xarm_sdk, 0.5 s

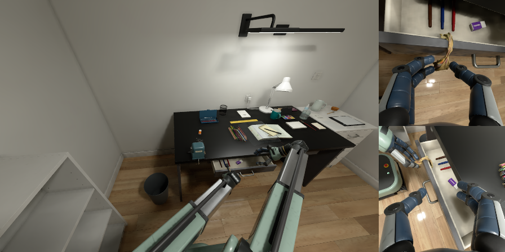R 561 -544 833, 34 58 -74, 92 -35 15, 60, tips 0 -39 146, 12 38 147, -12 38 147. L 529 -356 702, 53 -27 -81, -7 -96 28, 28, tips 0 23 145, 12 -22 146, -12 -22 146. Camera 47 -12 1535, 80 -9 -60, -11 -99 0
right.set_servo_cartesian([561.2, -544.0, 833.0, 168.4, -40.7, 76.9])
right.set_gripper_position(404)
right.move_thumb(0.0, -39.3, 145.8)
right.move_index(11.5, 37.7, 146.7)
right.move_middle(-11.5, 37.7, 146.8)
left.set_servo_cartesian([529.1, -356.1, 701.8, 160.9, -31.4, 6.2])
left.set_gripper_position(189)
left.move_thumb(0.0, 23.2, 145.2)
left.move_index(11.5, -22.2, 146.3)
left.move_middle(-11.5, -21.7, 146.4)

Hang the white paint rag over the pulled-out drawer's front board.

right.set_servo_cartesian([561.3, -543.9, 833.0, 168.4, -40.7, 76.9])
right.move_thumb(0.0, -39.6, 145.8)
right.move_index(11.5, 37.6, 146.7)
right.move_middle(-11.5, 37.6, 146.8)
left.set_servo_cartesian([505.5, -346.0, 729.3, 160.9, -31.4, 6.2])
left.set_gripper_position(302)
left.move_thumb(0.0, 35.7, 145.2)
left.move_index(11.5, -34.4, 146.3)
left.move_middle(-11.5, -34.1, 146.4)
